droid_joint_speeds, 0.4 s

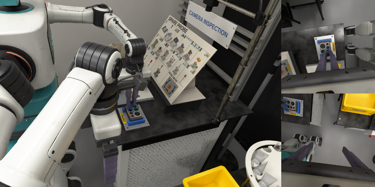R joints 106 97 -78 143 -68 108 -131, 230 -350 224, 0 0 -100, 0 -100 0, 128. L joints 86 4 -91 88 86 -88 -7, 413 -52 91, 0 0 -100, -100 1 0, 14. Torso joints 359. Base. Camera 179 -633 653, 33 70 -63, 93 -35 9

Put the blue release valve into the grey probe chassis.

[0.00, 0.00, 0.00, 0.00, 0.00, 0.00, 0.00, 0.00, -0.03, 0.00, -0.02, -0.01, -0.03, 0.03, -0.01, 0.95, 0.000, 0.000, 0.000, 0.000]
